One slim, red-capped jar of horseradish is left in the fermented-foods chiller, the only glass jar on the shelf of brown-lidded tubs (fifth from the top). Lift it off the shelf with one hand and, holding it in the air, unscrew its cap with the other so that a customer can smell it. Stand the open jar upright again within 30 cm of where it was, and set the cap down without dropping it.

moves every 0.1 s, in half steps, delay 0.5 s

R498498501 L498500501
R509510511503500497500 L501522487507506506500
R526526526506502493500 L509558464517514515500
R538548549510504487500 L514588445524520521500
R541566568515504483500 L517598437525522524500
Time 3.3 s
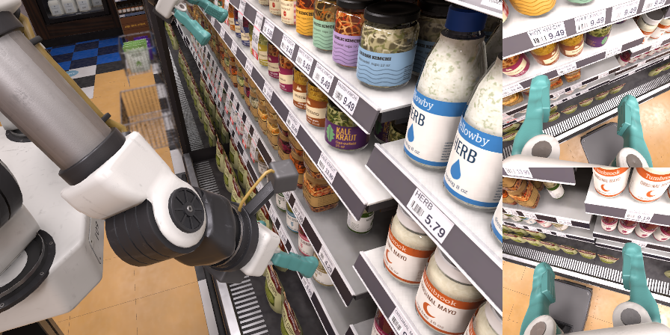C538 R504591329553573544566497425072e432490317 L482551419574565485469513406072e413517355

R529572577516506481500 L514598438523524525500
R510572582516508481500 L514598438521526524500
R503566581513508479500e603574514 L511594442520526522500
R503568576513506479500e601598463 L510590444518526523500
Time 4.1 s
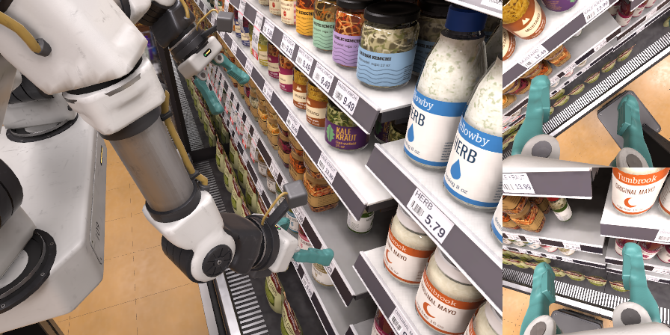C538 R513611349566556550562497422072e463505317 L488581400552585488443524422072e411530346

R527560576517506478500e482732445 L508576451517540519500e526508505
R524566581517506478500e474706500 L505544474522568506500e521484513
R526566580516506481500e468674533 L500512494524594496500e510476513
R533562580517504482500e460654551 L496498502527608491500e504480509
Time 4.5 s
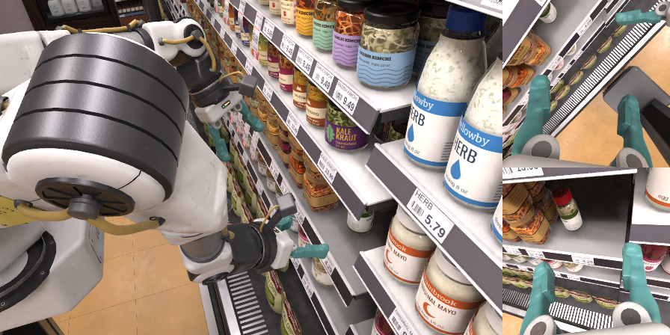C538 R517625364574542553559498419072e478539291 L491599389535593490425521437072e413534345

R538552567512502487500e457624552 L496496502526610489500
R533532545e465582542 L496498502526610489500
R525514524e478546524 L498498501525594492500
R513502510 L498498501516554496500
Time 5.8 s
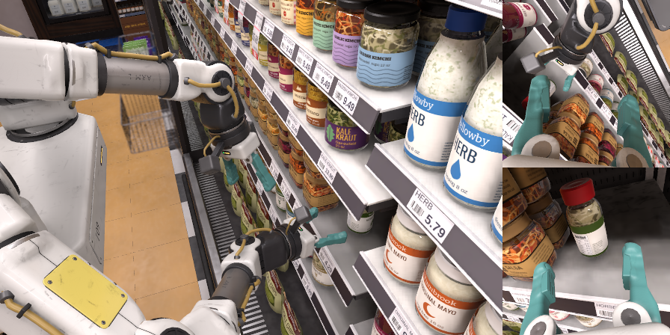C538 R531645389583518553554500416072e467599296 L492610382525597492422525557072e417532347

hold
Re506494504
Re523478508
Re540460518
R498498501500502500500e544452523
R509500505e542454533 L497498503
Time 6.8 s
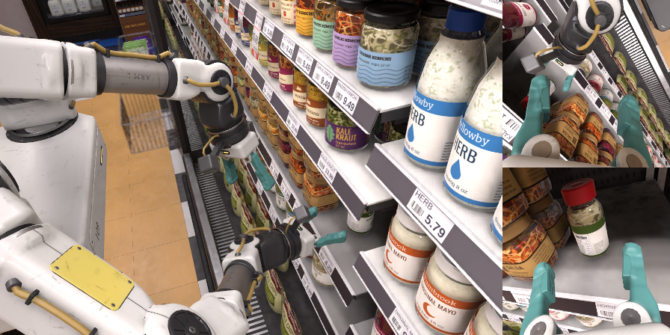C538 R531645389583517553554500416072e471595298 L492609382525597492422525557072e417531347

R564510541e508504572
R554510536e505500569
R536506524e504498552
R519504514e502498532
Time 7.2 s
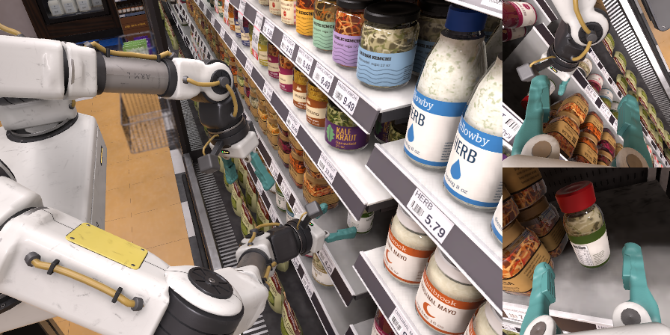C538 R540646394583517552553500415072e478589308 L492609382525597492422525557072e417531348

hold
hold
hold
R498498501500500500460
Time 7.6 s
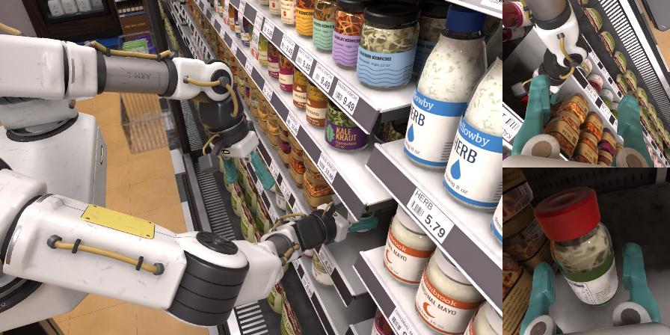C538 R551649401583517553553500415072e479589321 L492609382525597492422525557072e417531347

R499498503500500500460
R499498503499500498460
R498498501499500498460
R498498501500500500490
R497498499500500500490
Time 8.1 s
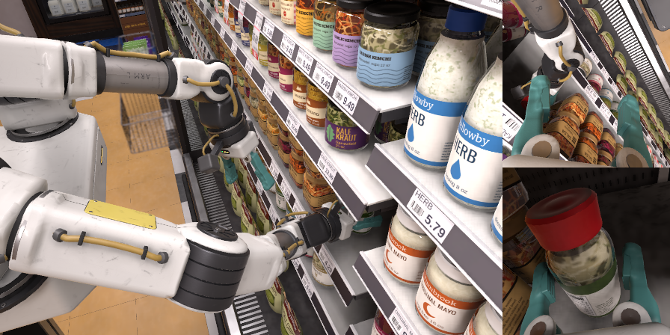C538 R552649402583518552553500415072e479589322 L492609382525597492422525557072e417531347

R497498499500500500490
hold
R498498501
hold
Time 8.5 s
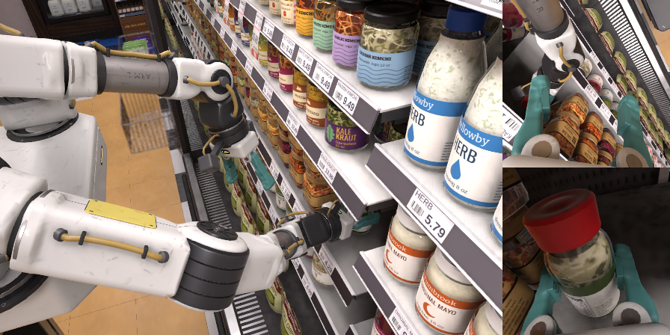C538 R552649402583517552553500415053e479589323 L492609382525597492422525557072e417531347

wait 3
R496488502
R490476497500498500500e503494475 L498498501
R463474478500494500500e494506433 L500498500
R431478459499488498500e483512401 L498498501
R409484447501482497500e476508393 L498498501
R401490443501480497500e464508396 L498498501
R399494444502478499500e460502402
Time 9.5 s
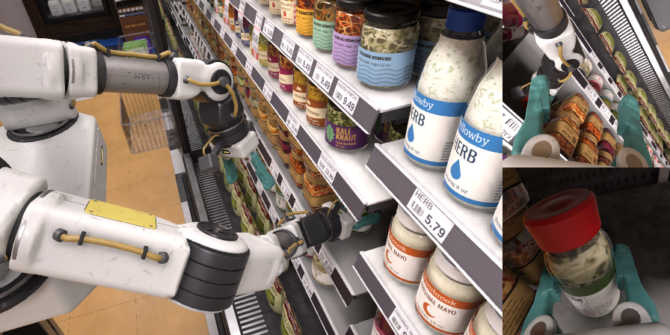C538 R552648402583518553553500415053e479589322 L492609382525597492422525557072e417531348

R399496448502474499500e464490413 L499500503
R406496456500466500500 L500498504
R418498469500462500500
R433498480500460500500 L501498502
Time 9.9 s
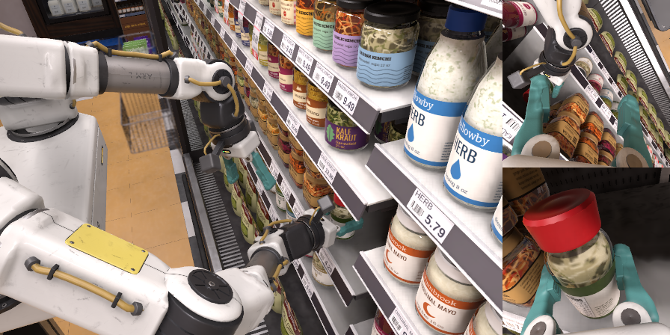C538 R536645392577518561562500421053e475590300 L493609382525597492422525557072e417531348

R445500486500458500500 L501498502
R451500490500458500500
R454500493500458500500 L500500500
R454498493500458500500 L502512488
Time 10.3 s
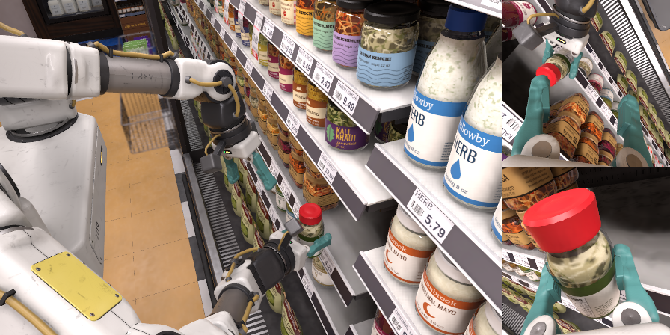C538 R518644383563517575577500436053e470586285 L493609382525597492422525557072e418531348

R454496493500458500500 L505524476
R451496492500458500500e525464524 L508532467
R453498491500460500500e517476519 L508536462e505514496
R462498492500468500500e512484513 L506530467e507504501
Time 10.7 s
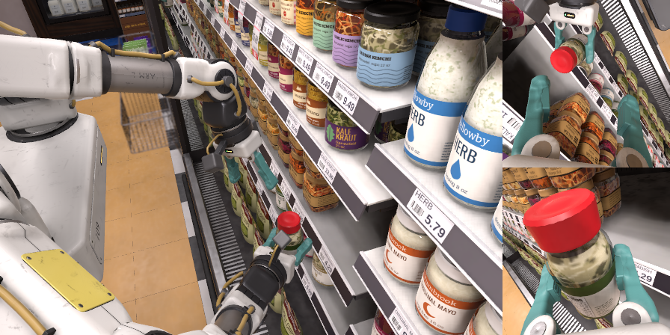C538 R508645380540517590591500459053e473577283 L494610382525597492422525557072e418532348

R472498494500476500500e509490511 L503520475e506496504
R484498498500486500500e505494507 L500508489
hold
hold
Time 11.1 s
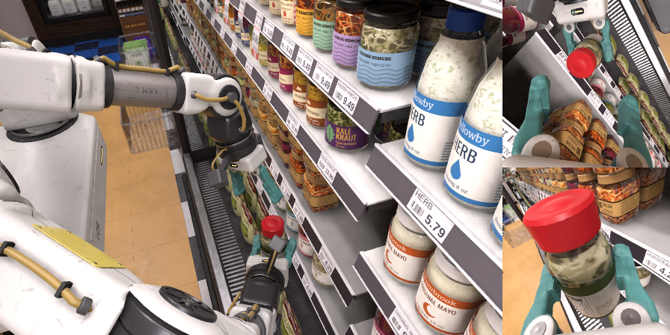C538 R499645378514517598599500486053e477570287 L496616376524597492422524557072e418535347

L496498502
hold
L495512504501500508492
L492536507506500521500e534516510
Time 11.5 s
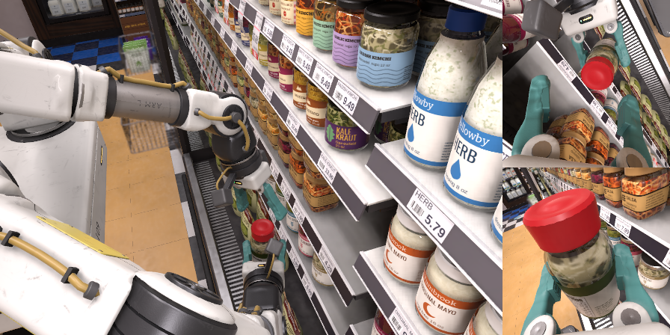C538 R495645377503517598600500497053e478569289 L496619373525597492422525557072e419534347

L492556507511500532484e552528516
L493560505512500534500e556530520
L493550505510500529500e547524520
L494530502
L494514500
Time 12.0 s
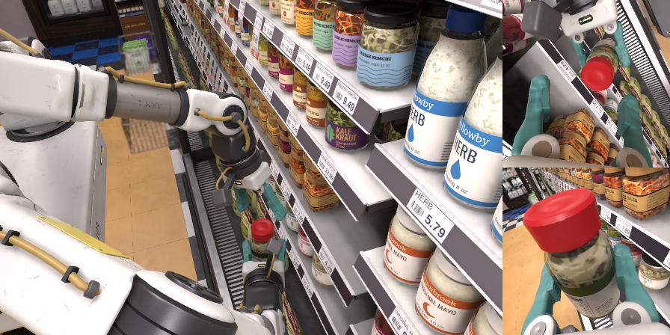C538 R495645377503517598600500497053e478569289 L496620373521597493421521558072e422536348

hold
hold
hold
L499498503500500500460
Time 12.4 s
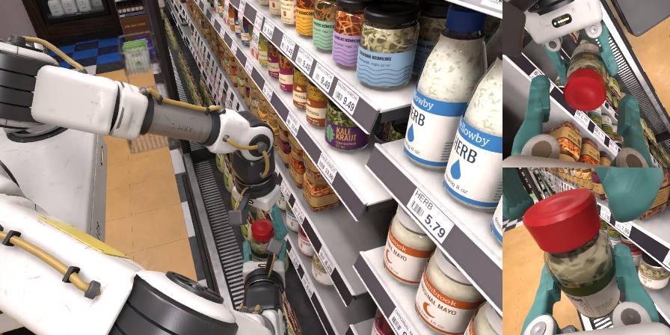C538 R496645377503517598600500497053e478569289 L495632374500600500419500558072e431541351

L499498503500500500460
L497498503500500500460
L496498502500500500490
L496498502500500500490
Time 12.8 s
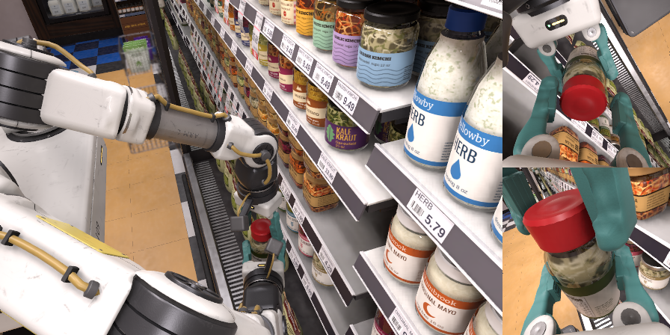C538 R495645377503517598600500497053e478569289 L495633374500600500419500558056e431541351

L496498502500500500490
hold
hold
hold
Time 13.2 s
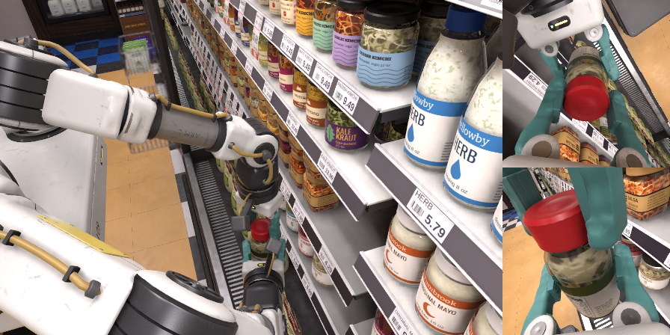C538 R495645377503517598600500497053e478569289 L495633374500600500419500559041e431541351

hold
R498496501500504500500 L494498502500478500500
R498498501500508500500e485514480 L494498502500452500500
R500498500500516500500e476522467 L497498503500418500500
R502498499500520500500e465530458 L496498502500394500500
R502496499500522500500 L496498502500384500500e501498502
R499496498500522500500 L496498502502382499500
R500496500500522500500 L496498502501382502500
R500498500500520500500 L497498503500384500500e503494503
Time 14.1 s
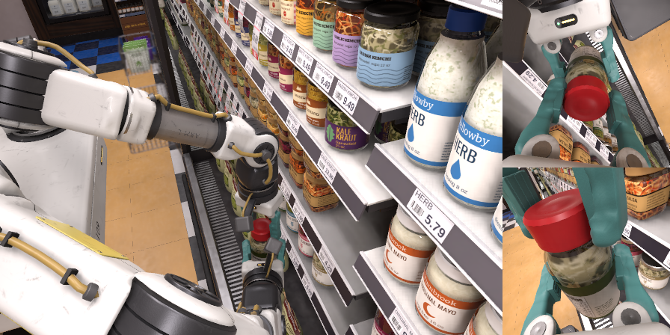C538 R495645378505517598600500495053e476571286 L495633374500600500409500541041e431542351

R499498498500520500500 L496498502500384500500
R499498498500520500500 L496498502500382500500
R499498498501520502500 L496498502502382499500e501498502
R499496498503520501500 L497496503502382499500
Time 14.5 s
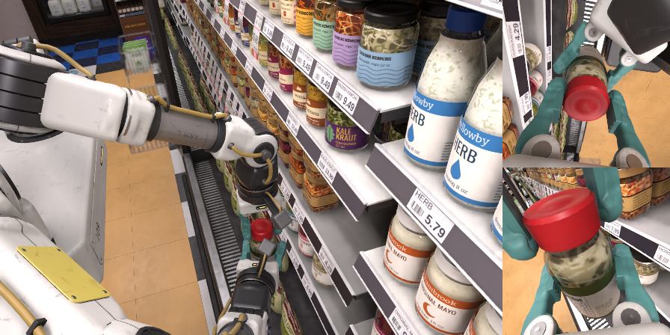C538 R496645377520518596598500480053e469577278 L495633374500600500407500464041e430542351

R500496500500520500500 L497496503502382499500
R500498500500520500500e446542490 L497496503502384499500
R499498498500520500500 L496498502500384500500e501496502
R499498498500520500500 L496498502500382500500
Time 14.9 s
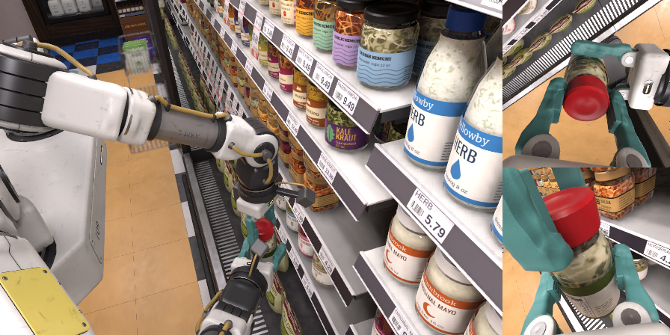C538 R496645377533518593594499466053e461584274 L495633374500600499462499408041e431542351

R499498498500520500500 L497498503500382500500
R497498499500520500500 L497498503502382499500
R497496499500520500500 L497496503503382501500e503500501
R497496499502520499500e444536516 L497496503501382502500
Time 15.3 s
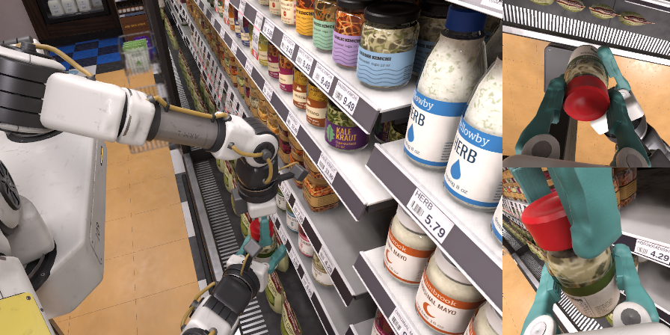C538 R497645377544517588589500455053e452591271 L495633374500600500531500405041e430542351

R500496500502520499500 L497496503500380500500
R500496500502522499500 L499498503500382500500
R500496500502522499500e476518514 L499496503500382500500
R497496499500520500500 L497498503500382500500
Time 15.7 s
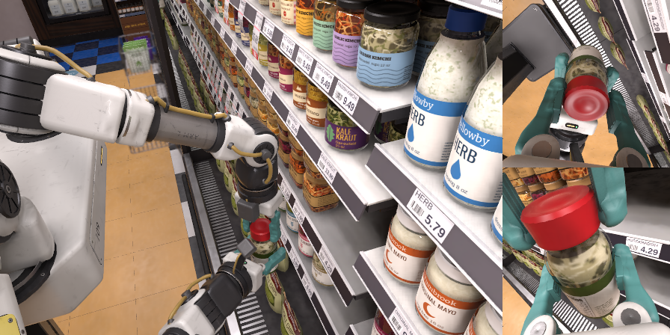C538 R497645377557518580581500442053e436602272 L495633374500600500594500466041e430542350

R497496499500520500500 L497498503500382500500
R497496499500520500500 L497498503500382500500e500500500
R499496498502520499500 L499498503500382500500
R499496498500518500500 L499498503500386500500e501494502
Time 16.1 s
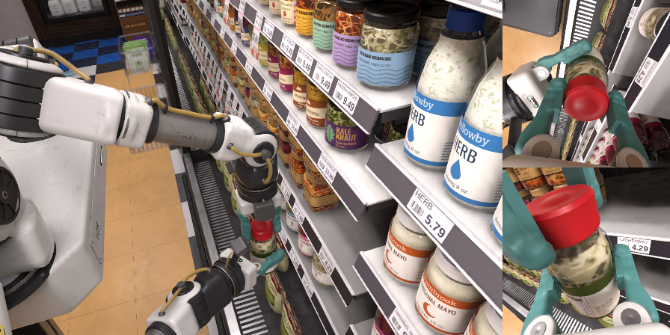C538 R498645376568517571572500431053e429607275 L495632374500600500589500545041e430544350

R497496499500516500500e500508511 L499498503502406499500
R497496499499512498500 L499498503502434499514
L497498503501464497500
R496496500499502498500
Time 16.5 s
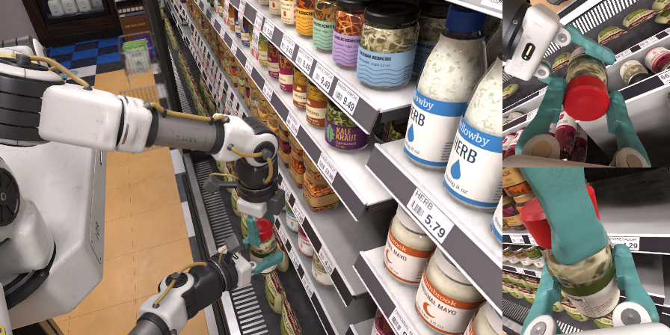C538 R498645376576518562563500422053e427609277 L495632374499600500538500592041e429545349

hold
L498498501500500500500
hold
R499498503 L498500501500504500500
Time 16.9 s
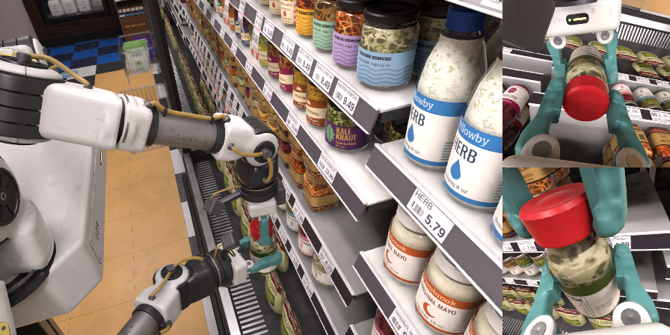C538 R498645376583518553554500416053e427611280 L495632374499600500475500597041e429545349

R497498503500494500500 L498500501500528500500
R497498503500488500500 L498498501500556500500
R496496502500484500500 L498498501500586500500
R496496502500482500500 L496498502500604500500
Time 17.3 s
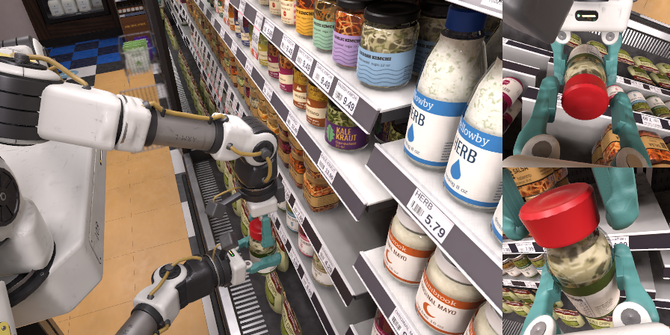C538 R498645375583517552553500415053e427611280 L495632374500600500468500595055e429545349

R495496504500482500500 L496498502500614500500
R497498503500484500500 L496498502500616500500
R497498503500484500500 L498498501500618500500
R496496502500484500500 L498498501500616500500
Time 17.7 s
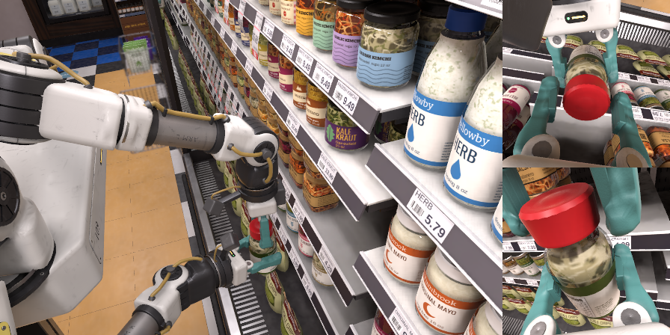C538 R498645376581517557558500418053e428609278 L495632374500600500493500600055e430544350

R494496502500482500500 L498498501500618500500
R496496502499484498500 L496498502500618500500
R496498502499484498500 L496498502499616498500
R496498502500484500500 L497496503499616498500
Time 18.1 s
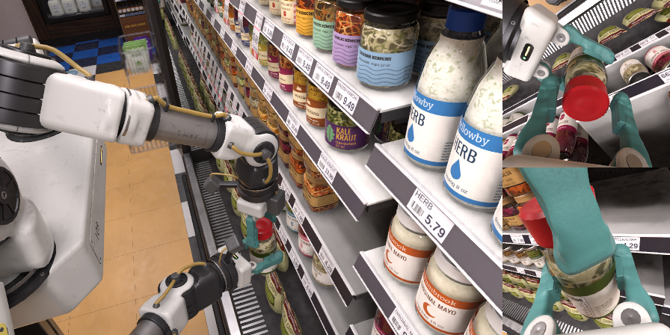C538 R498645376573518566567500426053e430607276 L495632374500600500565500576055e431541351

R494498502500484500500 L496498502500618500500
R496498502500484500500e532478489 L496498502500616500500
R496498502500484500500 L498498501500616500500
R496498502500484500500 L498498501500616500500
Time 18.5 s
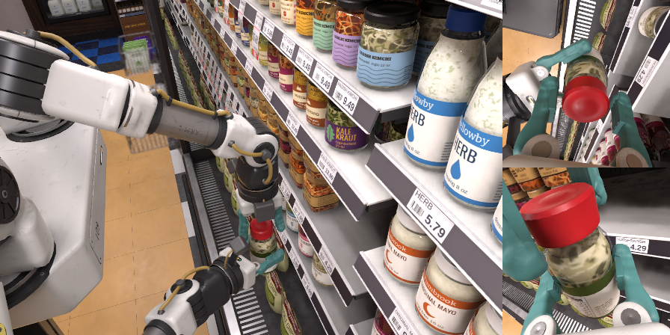C538 R498645376565517574575500434053e432605274 L495632374500600500600500505055e432537353

R496496502500484500500 L499498503500616500500
R497496503500482500500 L496498502500616500500
R497496503500482500500 L496496502500618500500
R497496503499484498500 L496498502500618500500
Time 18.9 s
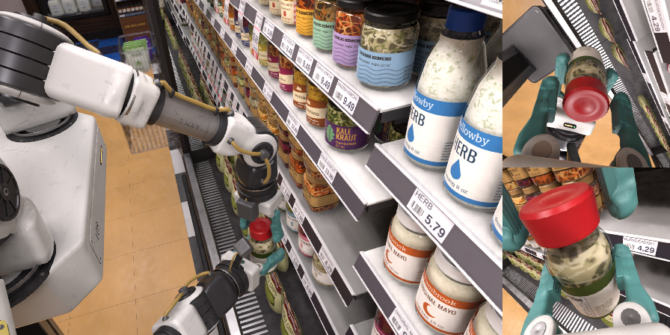C538 R497645377556517581582500443053e438600272 L495632374500600500573500431055e434534356

R496496502499484498500 L498498501500616500500
R494498502500484500500 L496498502500616500500
R494498502500484500500 L496498502500608500500
R494496502500484500500 L497498503500594500500
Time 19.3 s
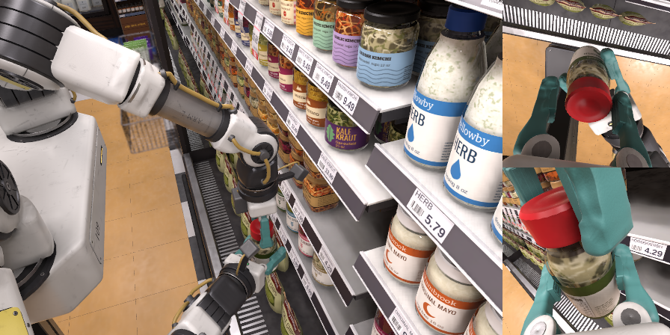C538 R497645377546518587588500453053e450592271 L495632374500600500501500400055e436530360

R496496502 L498498501498558501500
L498498501498524501500
hold
hold
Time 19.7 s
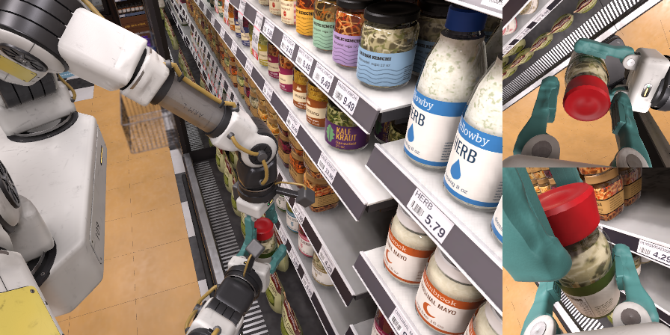C538 R497645377536518592593500463053e460585273 L495632374500600501429500430055e438526364

R496496502500494500500 L497496499484502493500
R496496502500486500500 L498494496469506489500
R497498503500484500500 L499492498462506485500
R497498503499484498500 L499492498462506485500
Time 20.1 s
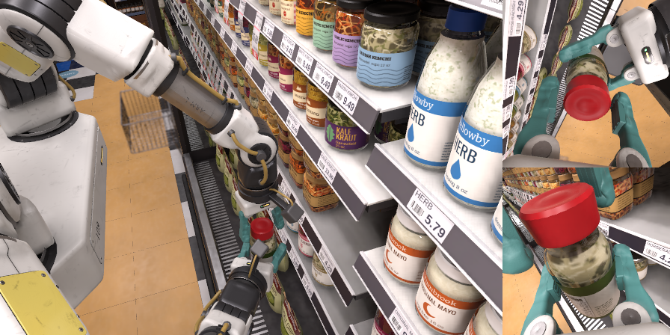C538 R496645377531518593595500469053e463582274 L495632374500600500409500459055e439525366

R496498502499484498500 L498490496461506484500
R496496500500484500500 L498490494461508484500
R496496502500484500500 L498492496460508486500
R494498502500482500500 L498492496460506486500
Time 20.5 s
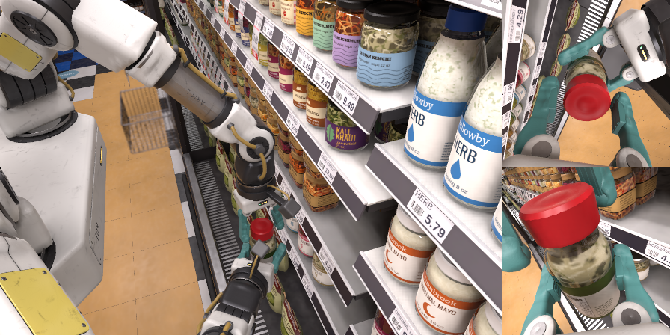C538 R496645377526517595597500474053e467578277 L495632373504599487408499461055e442520375

R494498502500482500500 L499494498462506485500
R496496502500484500500 L499494498466506486460
R496496502500490500500 L499496498477504492460
L497498499490502497460
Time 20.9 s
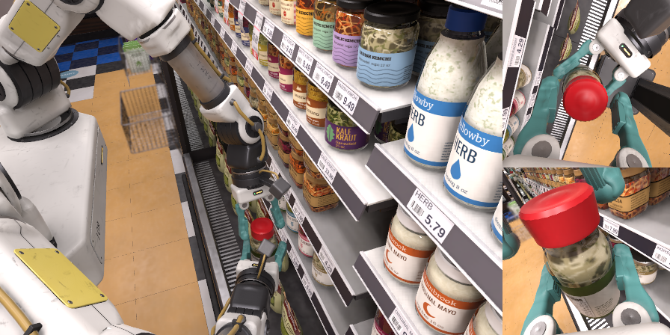C538 R496645377515517597599500485053e472574281 L495631372513592462406499466055e447517390

L497498499497500499500
L496498500
L496498502500500500460
L496498502500500500490
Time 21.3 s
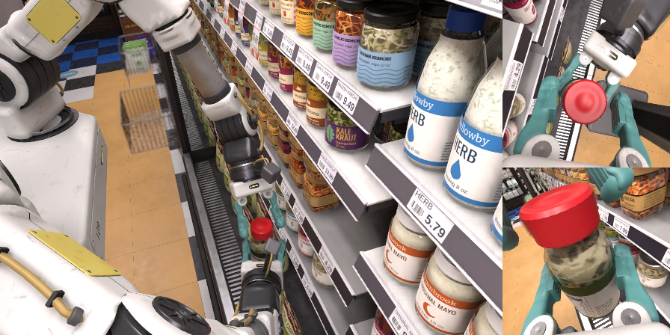C538 R496645377504517598600500496053e476571286 L496630372519578441405500470055e450519400

L496498502500500500490
L496498502500500500490
hold
hold
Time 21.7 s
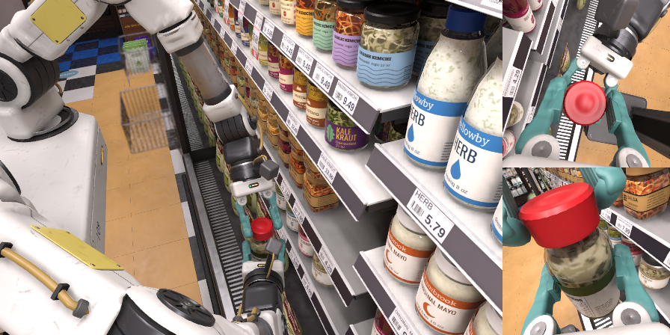C538 R495645377503517598600500497053e476571286 L496630371519577439405500470040e451519400

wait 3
Re510492513
Re520482527
R499498503500508500500 L499498503498492501500
R501498502500518500500e480518473 L499498503498480501500
R500496500500526500500 L499496503500470500500
R499496498502532499500 L497494499500466500500
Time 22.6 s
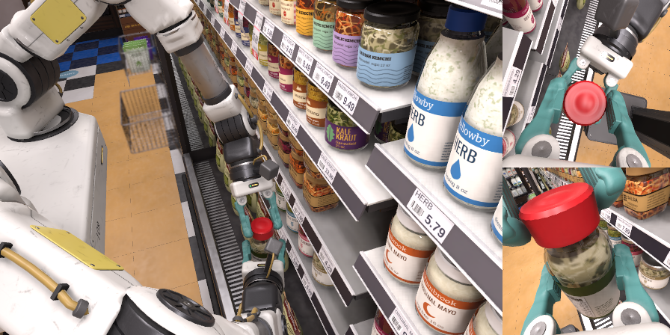C538 R495645377503517598600500497053e477570286 L496630371519577439405500470040e451519400

R499498498500534500500 L498494501500464500500
R502498499500536500500e431562453 L501494502500462500500
R502500499500534500500 L502494504500462500500
R500500500500534500500 L500494504500462500500
